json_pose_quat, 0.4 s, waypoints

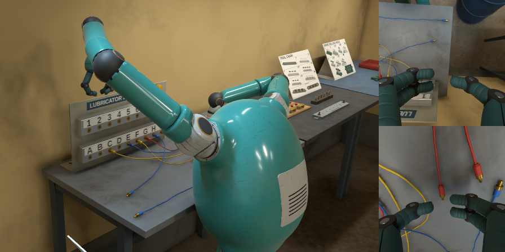R 341 -225 49, 1 25 -97, -100 6 1, 24, tips 0 -21 130, 12 20 131, -12 20 131. L 440 268 385, -13 1 -99, 1 100 1, 24, tips 0 22 129, 12 -20 130, -12 -20 130. Base. Camera -756 1201 861, 60 -72 -36, -75 -65 5
{"right": {"position": [0.341, -0.225, 0.049], "rotation": [0.090, -0.679, 0.723, 0.089], "gripper": 0.024, "thumb": [0.000, -0.021, 0.130], "index": [0.012, 0.020, 0.131], "middle": [-0.012, 0.020, 0.131]}, "left": {"position": [0.440, 0.268, 0.385], "rotation": [0.067, -0.003, -0.998, -0.004], "gripper": 0.024, "thumb": [0.000, 0.022, 0.129], "index": [0.012, -0.020, 0.130], "middle": [-0.012, -0.020, 0.130]}, "base": [0.000, 0.000, 0.000]}

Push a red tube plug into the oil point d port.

{"right": {"position": [0.347, -0.224, -0.002], "rotation": [0.088, -0.698, 0.705, 0.091], "thumb": [0.000, -0.022, 0.130], "index": [0.012, 0.020, 0.130]}, "left": {"position": [0.439, 0.268, 0.385], "middle": [-0.012, -0.019, 0.130]}}
